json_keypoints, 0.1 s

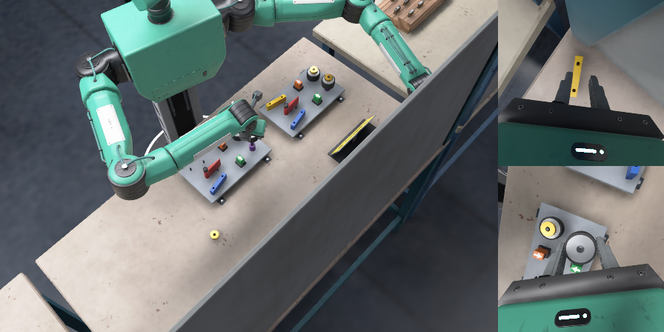R 390 113 989, -21 20 -96, 69 72 0, 49. L 630 655 922, 19 19 -96, 70 -71 0, 28. Camera 1210 -255 2420, -44 19 -88, 48 87 -6
{"right": {"points": [415.7, 89.0, 1104.1, 366.7, 87.7, 989.3, 414.3, 137.5, 989.1]}, "left": {"points": [607.3, 632.5, 1037.5, 647.1, 638.2, 922.0, 613.9, 672.2, 922.0]}}

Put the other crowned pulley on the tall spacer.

{"right": {"points": [415.5, 88.1, 1100.5, 368.3, 88.7, 985.7, 412.4, 134.9, 985.5]}}
